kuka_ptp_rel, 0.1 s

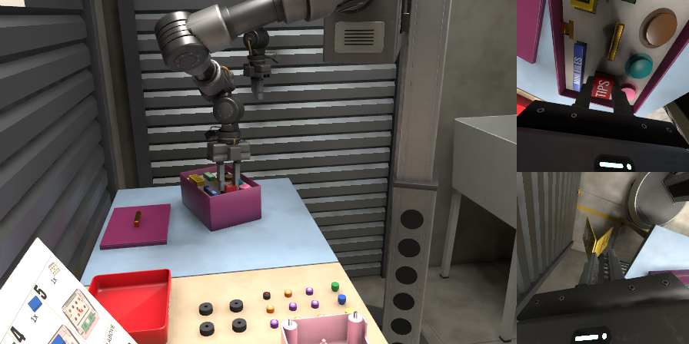R joints 94 40 -113 114 -70 -5 -75, 461 -280 257, 0 0 -100, -84 54 0, 19. L joints 73 28 -119 110 -69 -27 -49, 374 247 103, 0 14 -99, -68 -73 -10, 32. Torso joints 928. Base. Camera -83 1327 553, 30 -89 -33, -95 -31 -2

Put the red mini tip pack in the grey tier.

R: PTP_REL {A1 0.04, A2 -0.09, A3 0.02, A4 0.15, A5 -0.07, A6 -0.03, A7 0.23}
L: PTP_REL {A1 -0.28, A2 1.52, A3 0.39, A4 0.12, A5 1.77, A6 0.09, A7 -2.28}
L: GRIP(28.5)
